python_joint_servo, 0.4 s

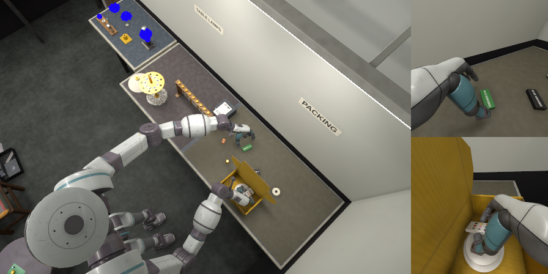R joints 31 12 -36 88 -26 -86 123, 749 -130 20, 57 11 -81, 20 -98 1, 23, tips 26 27 134, 26 85 135, 9 56 79. L joints 59 28 -51 55 72 -40 18, 906 176 73, 1 -52 -86, -100 0 -1, 62, tips 22 -3 153, 22 -114 155, 9 -55 92. Torso joints 561. Base. Camera 427 -227 1711, 14 32 -94, 89 -46 -2
right.servo_j([0.533, 0.202, -0.627, 1.540, -0.455, -1.498, 2.152])
right.gripper.move(0.023)
right.move_thumb(0.026, 0.027, 0.134)
right.move_index(0.026, 0.085, 0.135)
right.move_middle(0.009, 0.056, 0.079)
left.servo_j([1.037, 0.489, -0.887, 0.968, 1.253, -0.690, 0.311])
left.gripper.move(0.062)
left.move_thumb(0.022, -0.003, 0.153)
left.move_index(0.022, -0.114, 0.155)
left.move_middle(0.009, -0.055, 0.092)
torso.move(0.561)
base.move(0.000, 0.000, 0.000)

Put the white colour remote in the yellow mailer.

right.servo_j([0.533, 0.202, -0.626, 1.546, -0.455, -1.502, 2.149])
right.gripper.move(0.030)
right.move_thumb(0.025, 0.023, 0.134)
right.move_index(0.025, 0.092, 0.135)
right.move_middle(0.009, 0.054, 0.089)
left.servo_j([1.018, 0.421, -0.881, 0.870, 1.264, -0.639, 0.242])
left.gripper.move(0.064)
left.move_thumb(0.022, 0.000, 0.153)
left.move_index(0.021, -0.115, 0.155)
left.move_middle(0.008, -0.055, 0.093)
